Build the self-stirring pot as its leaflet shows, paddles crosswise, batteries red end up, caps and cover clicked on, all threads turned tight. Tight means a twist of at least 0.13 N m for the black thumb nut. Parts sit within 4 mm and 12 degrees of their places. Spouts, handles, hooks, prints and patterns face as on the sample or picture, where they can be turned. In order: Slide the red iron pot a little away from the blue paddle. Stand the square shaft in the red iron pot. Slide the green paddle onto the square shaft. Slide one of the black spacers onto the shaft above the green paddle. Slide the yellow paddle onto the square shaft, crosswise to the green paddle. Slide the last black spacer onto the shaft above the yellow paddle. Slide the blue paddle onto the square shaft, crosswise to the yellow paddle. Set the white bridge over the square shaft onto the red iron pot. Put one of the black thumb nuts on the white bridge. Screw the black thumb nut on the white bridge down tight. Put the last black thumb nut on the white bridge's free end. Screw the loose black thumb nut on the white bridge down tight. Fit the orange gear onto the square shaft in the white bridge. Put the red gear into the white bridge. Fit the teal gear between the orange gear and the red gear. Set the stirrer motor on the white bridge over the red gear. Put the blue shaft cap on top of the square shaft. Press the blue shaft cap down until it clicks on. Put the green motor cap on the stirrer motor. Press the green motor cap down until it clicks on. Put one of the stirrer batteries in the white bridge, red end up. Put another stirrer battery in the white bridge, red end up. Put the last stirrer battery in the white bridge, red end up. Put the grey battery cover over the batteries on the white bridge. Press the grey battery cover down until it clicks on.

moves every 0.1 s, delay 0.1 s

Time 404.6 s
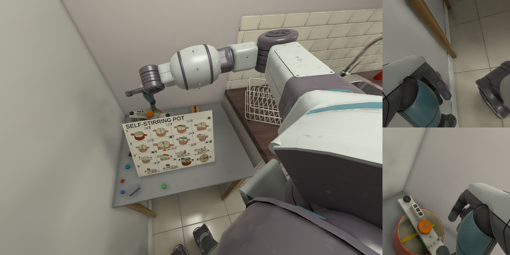C551 R447622389497600505460494591034t523521639i523596640m509555593e572550372 L449744204527589464553455428030t521467653i530417654m506417655e478627110 E464551

R494472451498498501500
R489477450498498501500
R485484448498498501500
R482487447498498501500e469496505
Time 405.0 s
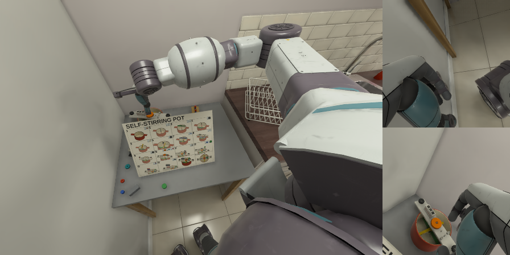C551 R444611369494600503457495590034t523521639i523596640m509555593e572546372 L449744204527589464553455428030t521467653i530417654m506417655e478627110 E464551

R480490447498498501500e464496505
R480490447498498502500e462497504
R480496448498498502500e460502503
R480504449498498502500e457507502
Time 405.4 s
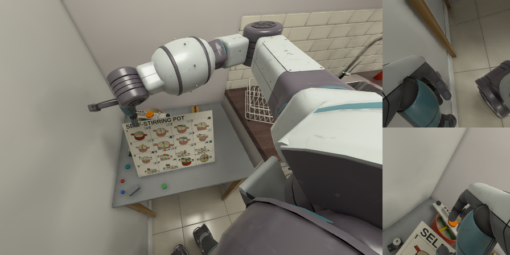C551 R436607347491600501455495589034t523521639i523596640m509555593e558545374 L449744204527589463553455428030t521467653i530417654m506417655e478627110 E464551

R480518454498498502500e458515500
R481531460498497502500e462523498
R483542468498497502500e469530496
R485548474498498502500e475533494
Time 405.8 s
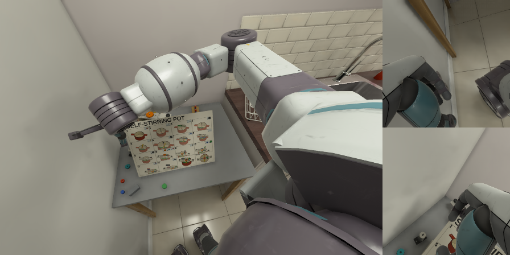C551 R428615328488599498452496588034t523521639i523596640m509555593e542550374 L450744204527589463553455428030t521467653i530417654m506417655e478627110 E464551

R487551479498498502500e481534493
R488551482498498502500e484535492
R488554484e486536491
R488553484499499502500e486535489
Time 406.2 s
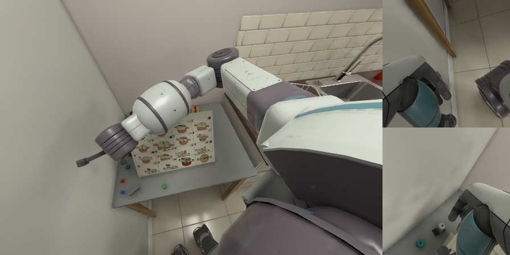C551 R422636320487599495450497587034t523521639i523596640m509555593e532564372 L449744204527589463553455428030t521467653i530417654m506417655e478627110 E464551

R488552484499499502500e486534488
R489554483499499502500e486535487
R489551484e485533487
R489545486e486529486
